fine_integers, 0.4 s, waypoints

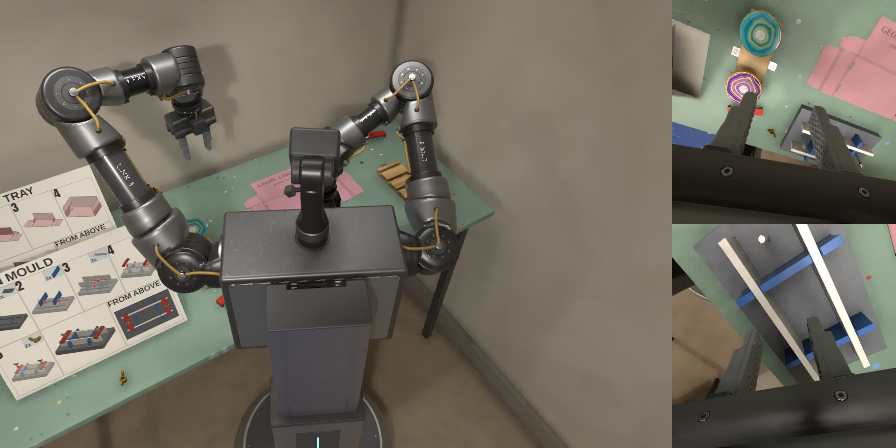R 317 -42 154, 0 1 -100, 99 15 0, 43. L 431 270 341, 0 0 -100, 59 -81 0, 50. Base. Camera -596 39 1197, 66 -9 -75, -9 -100 3
31729,-4242,15353,-20509,-23761,-78,4255,43075,27017,34106,-29849,-9726,57,4993,0,0,0

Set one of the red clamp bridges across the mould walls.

31676,-4191,15373,-20505,-23769,-77,4255,43068,26991,34103,-29962,-9530,5,4993,2169,111,1038
